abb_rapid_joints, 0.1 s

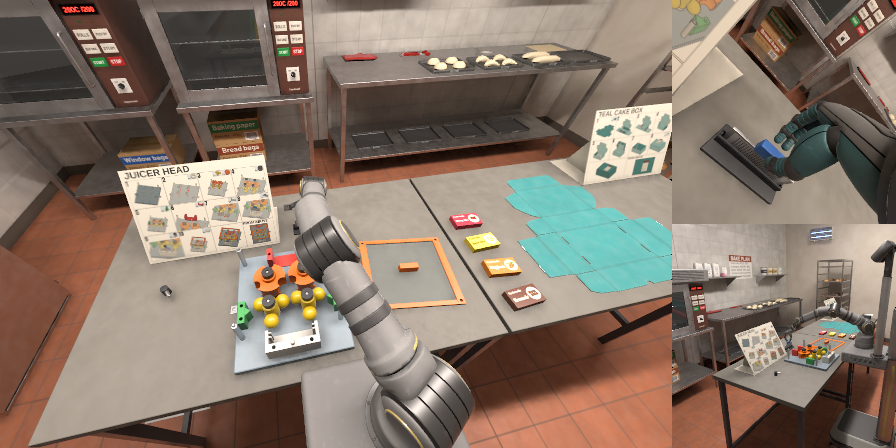R joints -31 57 -35 68 40 27 -10, 670 106 81, 0 0 -100, 100 -1 0, 19, tips 13 24 104, 18 55 105, 4 55 105. Torso joints 590. Base. Head -12 47. Camera 18 143 712, 67 -14 -73, -20 -98 0
MoveAbsJ [-31.0,57.4,-35.4,68.1,39.7,27.4,-10.3], vmax, fine, tool0;
g_MoveTo 19.2;
Set_thumb [13.0,23.6,104.0];
Set_index [17.6,55.3,105.0];
Set_middle [3.5,55.4,104.8];
Set_torso [590.3];
Set_base [0.0,0.0,0.0];
Set_head [-11.5,46.9];

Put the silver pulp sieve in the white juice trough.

MoveAbsJ [-30.6,58.4,-34.5,68.2,40.1,26.0,-10.8], vmax, fine, tool0;
g_MoveTo 13.2;
Set_thumb [13.0,25.4,104.0];
Set_index [17.6,51.3,105.0];
Set_middle [3.5,51.4,104.8];
Set_base [0.0,0.1,0.0];
